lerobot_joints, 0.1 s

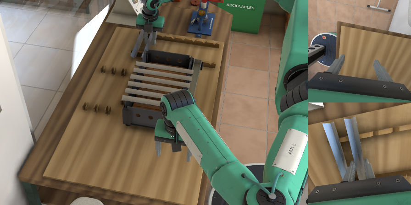R joints 90 40 -104 82 -88 77 -53, 677 -269 42, 0 -1 -100, -100 -8 0, 23. L joints 122 81 -122 132 -87 86 -36, 402 373 142, -1 0 -100, 100 8 -1, 80. Torso joints 640. Base. Camera 252 1129 1121, 19 -68 -71, -96 -29 2
{"right_j1.pos": 90.4, "right_j2.pos": 39.9, "right_j3.pos": -103.9, "right_j4.pos": 81.6, "right_j5.pos": -88.0, "right_j6.pos": 76.6, "right_j7.pos": -52.9, "right_grip.pos": 21, "left_j1.pos": 121.6, "left_j2.pos": 80.6, "left_j3.pos": -121.7, "left_j4.pos": 131.9, "left_j5.pos": -86.6, "left_j6.pos": 86.5, "left_j7.pos": -35.5, "left_grip.pos": 72, "t1.pos": 640.3, "forward.pos": 0.0, "left.pos": 0.0, "turn_left.pos": 0.0}

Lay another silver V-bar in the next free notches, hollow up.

{"right_j1.pos": 90.4, "right_j2.pos": 39.9, "right_j3.pos": -103.8, "right_j4.pos": 81.5, "right_j5.pos": -87.9, "right_j6.pos": 76.8, "right_j7.pos": -53.0, "right_grip.pos": 0, "left_j1.pos": 121.6, "left_j2.pos": 80.6, "left_j3.pos": -121.7, "left_j4.pos": 131.9, "left_j5.pos": -86.6, "left_j6.pos": 86.5, "left_j7.pos": -35.5, "left_grip.pos": 72, "t1.pos": 640.4, "forward.pos": 0.0, "left.pos": 0.1, "turn_left.pos": 0.0}
